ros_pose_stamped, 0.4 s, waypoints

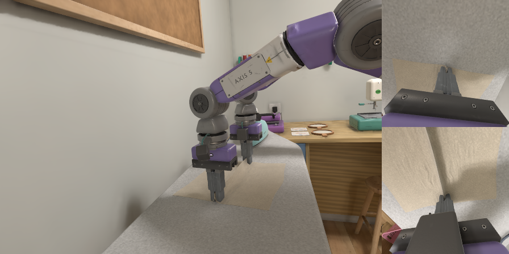R 559 -93 893, 1 0 -100, 99 -15 0, 2. L 596 171 893, 1 0 -100, 99 -15 1, 3. Camera 444 688 1154, 36 -92 -17, -93 -35 -10
right_pose: {position: {x: 0.5594, y: -0.0929, z: 0.8926}, orientation: {x: 0.759, y: 0.651, z: 0.002, w: 0.001}}
right_gripper: {position: 0.0024}
left_pose: {position: {x: 0.5964, y: 0.1710, z: 0.8926}, orientation: {x: 0.758, y: 0.652, z: 0.002, w: 0.002}}
left_gripper: {position: 0.0028}

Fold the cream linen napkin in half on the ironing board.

right_pose: {position: {x: 0.5600, y: -0.0938, z: 0.8981}, orientation: {x: 0.759, y: 0.651, z: 0.002, w: 0.001}}
right_gripper: {position: 0.0044}
left_pose: {position: {x: 0.5965, y: 0.1709, z: 0.8982}, orientation: {x: 0.759, y: 0.652, z: 0.001, w: 0.000}}
left_gripper: {position: 0.0041}
